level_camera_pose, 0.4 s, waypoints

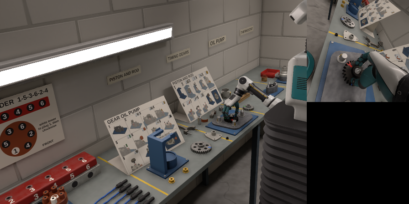R 426 820 1669, 0 100 0, -94 0 -34, 47, tips 15 16 124, 23 77 125, 7 80 125, -10 41 61, -22 39 56. Base. Camera 1695, -3 38 93, 100 9 0
R607705667500600500406500466047t500500500i500500500m500500500r500500500l500500500 B500500500

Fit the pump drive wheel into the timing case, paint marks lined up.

R607695667500600500406500466044t500501500m499497500r500500504l500500503
